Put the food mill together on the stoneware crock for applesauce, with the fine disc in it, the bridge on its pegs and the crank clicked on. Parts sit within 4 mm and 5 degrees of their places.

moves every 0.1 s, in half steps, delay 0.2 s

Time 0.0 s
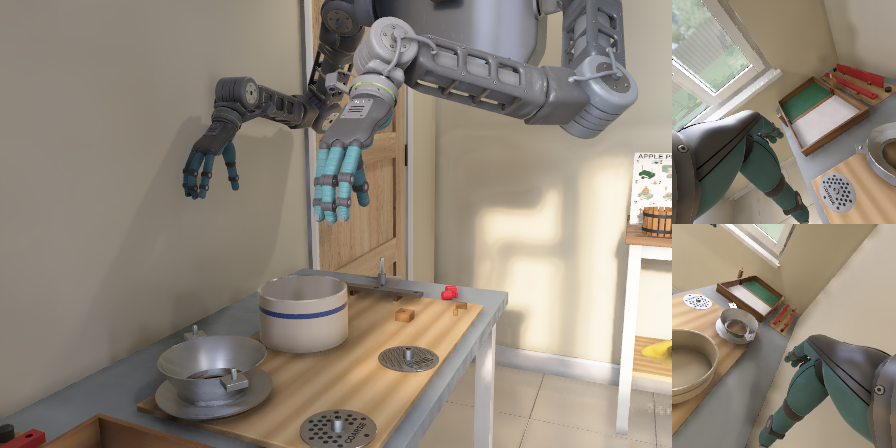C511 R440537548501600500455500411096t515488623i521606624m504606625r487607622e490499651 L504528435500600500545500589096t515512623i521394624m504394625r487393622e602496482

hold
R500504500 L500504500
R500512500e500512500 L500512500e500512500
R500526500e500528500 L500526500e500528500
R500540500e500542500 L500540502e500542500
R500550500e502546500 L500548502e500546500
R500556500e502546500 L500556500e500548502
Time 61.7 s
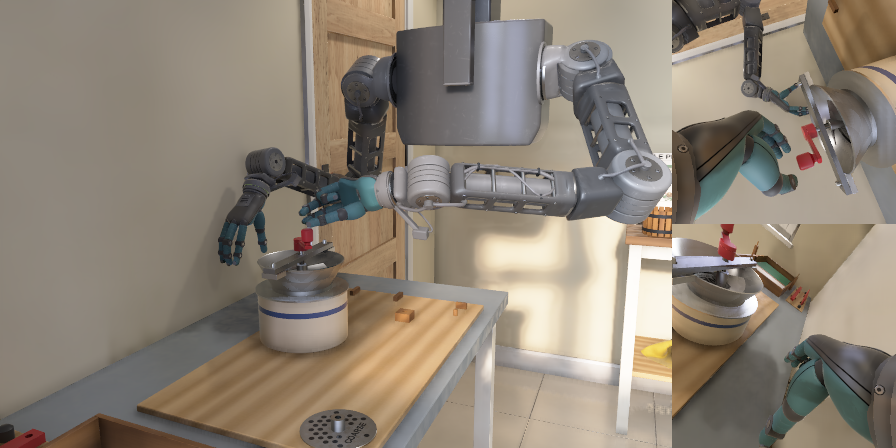C511 R451577570501600500455500411096t515488623i521606624m504606625r487607622e519554655 L489545508411538474532511406029t515475624i524431625m507432625r490460566e628531496

L491486515524478472500t500497500i500504500m500505500
L491490516524478472500t500497500i500504500
L491490516524480472500t500497500i500504500m500505500
L489492516524480472500t500496500i500504500m500505500
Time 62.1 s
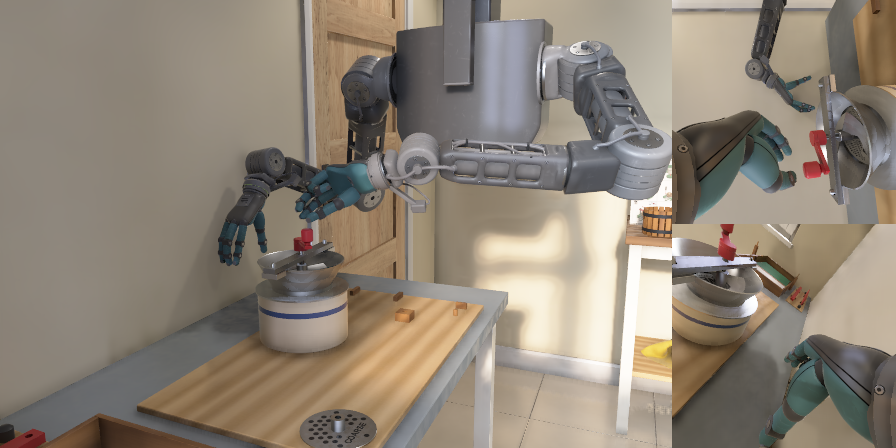C511 R451577570501600500455500411096t515488623i521606624m504606625r487607622e519554655 L488543510423556470547517413020t515471624i524436625m507436625r490460566e623522490

L489492514524478472500i500504500m500505500
L489496514524478472500t499496500i500505500m500505500
L489498514524478472500t499496500i500505500m500505500
L489500514524478472500t500496500i500505500m500505500
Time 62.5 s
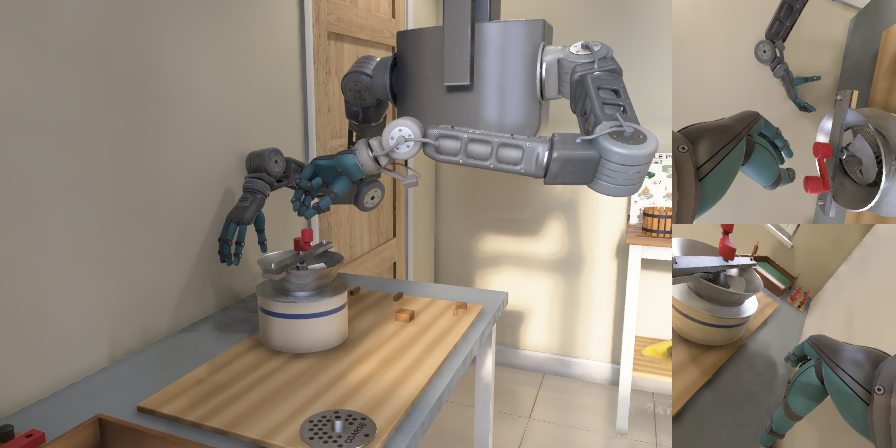C511 R451577570501600500455500411096t515488623i521606624m504606625r487607622e519554655 L486542513440575470562519424011t515467624i524441625m507442625r490460566e616521491

L489502514524478472500t500496500i500505500m500505500
L489504512524478472500t500496500i500505500m500504500
L488504510524480474500t500496500i500504500
L490508508522480474500t500496500
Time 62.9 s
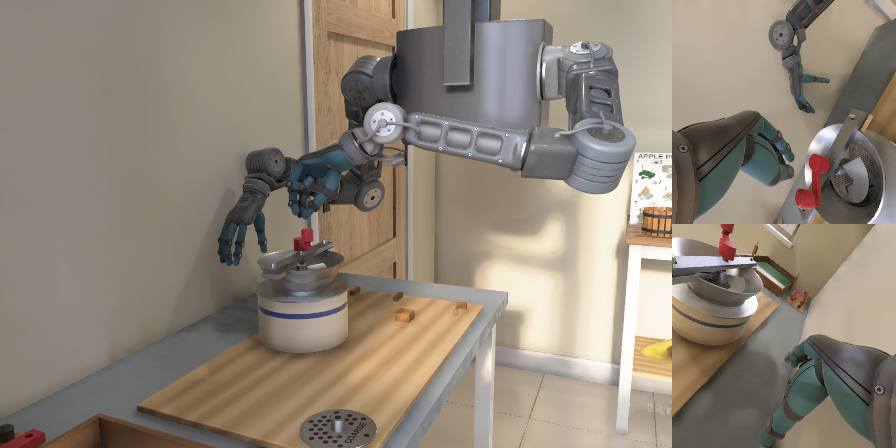C511 R451577570501600500455500411096t515488623i521606624m504606625r487607622e519554655 L485544516461589476576517438000t515462624i524447626m507449625r490460566e607519492

L491512506522480472500t500496500
L491512504522478472500t500496499i499503499m499503499
L491512502524478474500t501490496i498506498m499505497r500500497
L494514501521480476500t501490496
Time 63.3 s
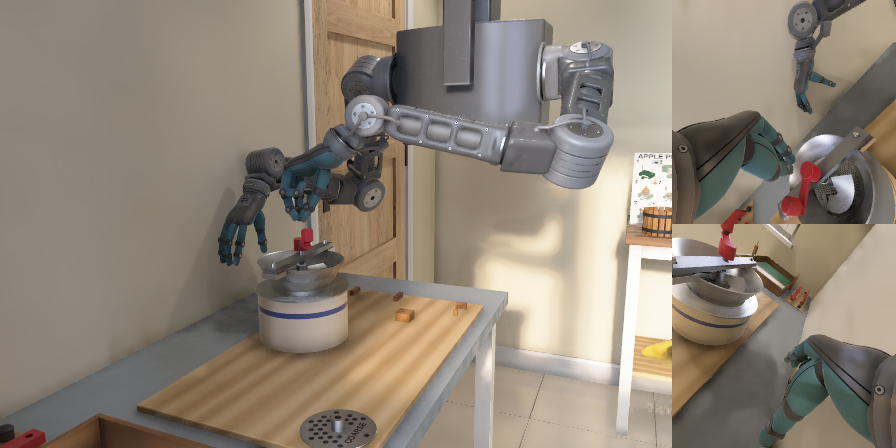C511 R451577570501600500455500411096t515488623i521606624m504606625r487607622e519554655 L483546518482597487587510452000t515459625i524449626m506449626r490460566e599517495

L496514499519484477500t500497499i499502499m500502499r500500497
L498510500514486482500r500500497
L500506500508492489500
L500502500r500499498
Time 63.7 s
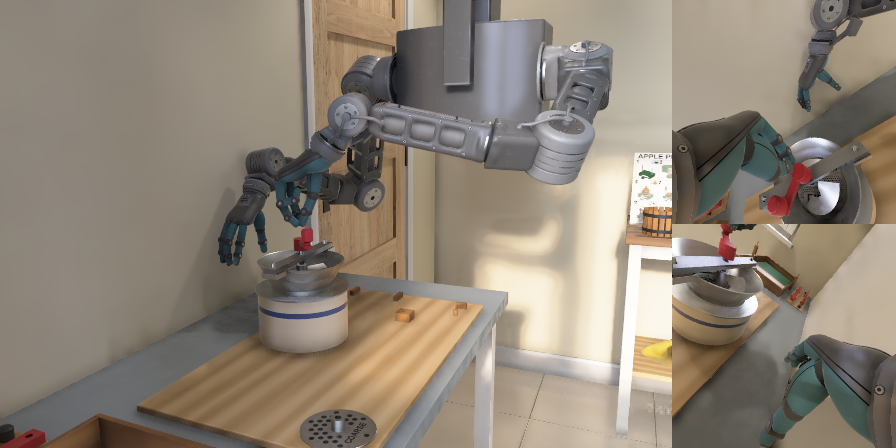C511 R451577570501600500455500411096t515488623i521606624m504606625r487607622e519554655 L483548518498600499593501464000t515459624i523450625m506450625r490460562e594516497

hold
hold
hold
L500512500
L500522498
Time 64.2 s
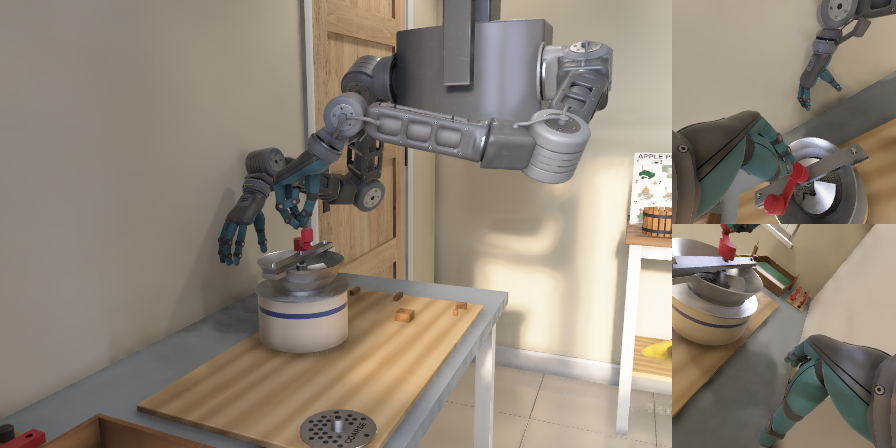C511 R451577570501600500455500411096t515488623i521606624m504606625r487607622e519554655 L483549519500600500594500465000t515459624i523450625m506450625r490459560e593516497

L502530498
L502528498
L502528498500500498500
L504526499
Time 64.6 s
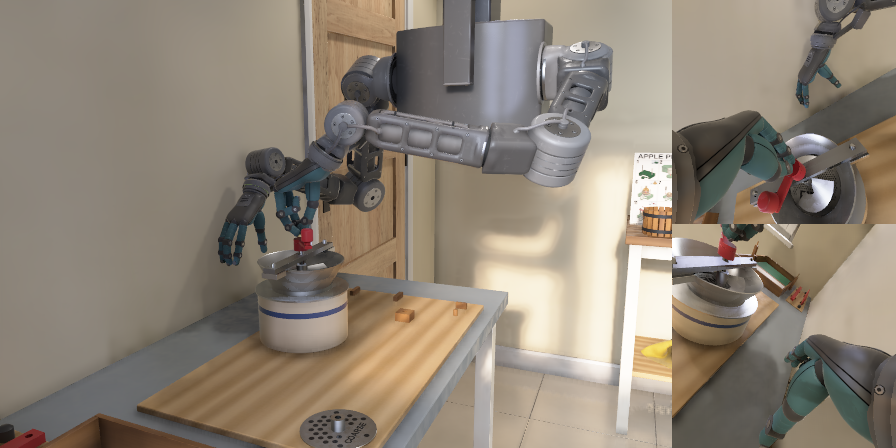C511 R451577570501600500455500411096t515488623i521606624m504606625r487607622e519554655 L483554518500600500594500465000t515459624i523450625m506450625r490459560e594518498

L508536500499500496500t501491497i499505499m500504498
L513544498499500494500t502485494i498507497m499507496r500500499
L513546498t502484494i498508497m499507496r500499498
Lr500499497
